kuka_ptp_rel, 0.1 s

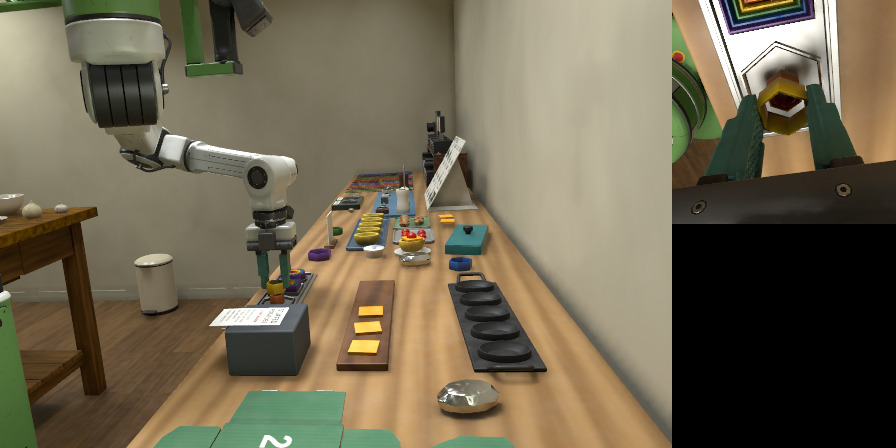R joints -118 77 114 128 -65 -80 75, 492 220 55, 0 0 -100, 100 0 0, 34. Torso joints 499. Base. Camera 779 -837 386, -14 97 -20, 99 13 -6

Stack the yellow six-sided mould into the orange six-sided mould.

PTP_REL {A1 0.00, A2 -0.08, A3 0.11, A4 -0.08, A5 0.12, A6 0.06, A7 0.03}
GRIP(28.6)
